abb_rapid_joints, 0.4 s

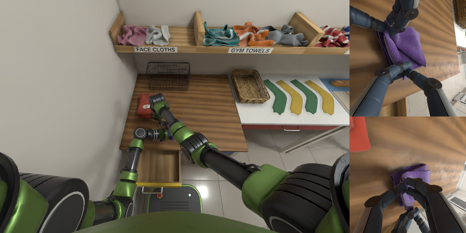R joints -33 35 54 9 -88 114, 573 44 834, 3 -52 -85, 15 -84 52, 0, tips 0 -13 145, 12 3 146, -12 1 147. L joints -5 -8 97 75 -74 68, 484 14 835, 39 -53 -76, -17 -85 50, 0, tips 0 -3 142, 12 0 145, -12 -16 144. Torso joints 647. Base. Head 0 57. Camera 103 2 1639, 54 0 -84, 0 -100 0
T_ROB_R: MoveAbsJ [-33.0,35.4,53.7,9.0,-88.2,114.5], vmax, fine, tool0;
T_ROB_R: g_MoveTo 0.0;
T_ROB_R: Set_thumb [0.0,-12.8,144.6];
T_ROB_R: Set_index [11.5,2.6,145.7];
T_ROB_R: Set_middle [-11.5,1.1,146.7];
T_ROB_L: MoveAbsJ [-5.3,-7.7,96.9,74.7,-73.8,68.0], vmax, fine, tool0;
T_ROB_L: g_MoveTo 0.0;
T_ROB_L: Set_thumb [0.0,-3.1,141.9];
T_ROB_L: Set_index [11.5,0.2,145.1];
T_ROB_L: Set_middle [-11.5,-16.1,144.1];
Set_torso [647.1];
Set_base [0.0,0.0,0.0];
Set_head [0.0,57.2];

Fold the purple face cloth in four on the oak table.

T_ROB_R: MoveAbsJ [-34.5,37.8,44.8,6.2,-82.1,115.3], vmax, fine, tool0;
T_ROB_R: Set_thumb [0.0,1.9,138.1];
T_ROB_R: Set_index [11.5,-7.8,140.3];
T_ROB_R: Set_middle [-11.5,-11.3,140.2];
T_ROB_L: MoveAbsJ [-3.1,-6.9,90.3,79.2,-75.7,59.9], vmax, fine, tool0;
T_ROB_L: g_MoveTo 0.3;
T_ROB_L: Set_thumb [0.0,-24.5,126.1];
T_ROB_L: Set_index [11.5,20.7,132.5];
T_ROB_L: Set_middle [-11.5,1.7,137.3];
Set_base [0.1,0.0,0.0];
